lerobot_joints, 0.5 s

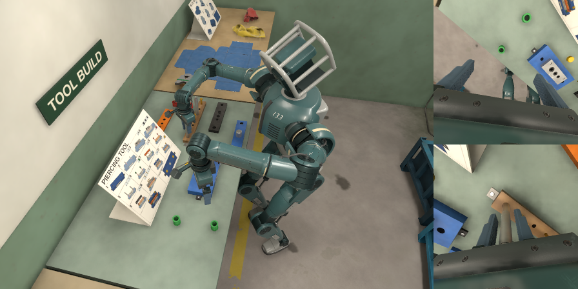R joints 81 54 -80 106 -94 95 31, 447 -245 79, 0 0 -100, 35 -94 0, 31. L joints 135 40 -121 80 -58 97 -147, 493 268 296, 0 0 -100, 0 -100 0, 110. Torso joints 377. Base. Camera 599 821 1122, -19 -65 -74, -96 29 -2
{"right_j1.pos": 81.0, "right_j2.pos": 53.9, "right_j3.pos": -79.6, "right_j4.pos": 106.1, "right_j5.pos": -93.9, "right_j6.pos": 94.5, "right_j7.pos": 31.4, "right_grip.pos": 28, "left_j1.pos": 134.6, "left_j2.pos": 40.0, "left_j3.pos": -120.7, "left_j4.pos": 80.2, "left_j5.pos": -58.0, "left_j6.pos": 96.6, "left_j7.pos": -147.0, "left_grip.pos": 100, "t1.pos": 377.1, "forward.pos": 0.0, "left.pos": 0.0, "turn_left.pos": 0.0}

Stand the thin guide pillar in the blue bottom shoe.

{"right_j1.pos": 80.6, "right_j2.pos": 53.8, "right_j3.pos": -79.9, "right_j4.pos": 106.1, "right_j5.pos": -94.4, "right_j6.pos": 94.1, "right_j7.pos": 31.5, "right_grip.pos": 0, "left_j1.pos": 134.5, "left_j2.pos": 40.0, "left_j3.pos": -120.7, "left_j4.pos": 80.2, "left_j5.pos": -58.0, "left_j6.pos": 96.6, "left_j7.pos": -147.0, "left_grip.pos": 100, "t1.pos": 377.1, "forward.pos": 0.0, "left.pos": 0.2, "turn_left.pos": 0.0}
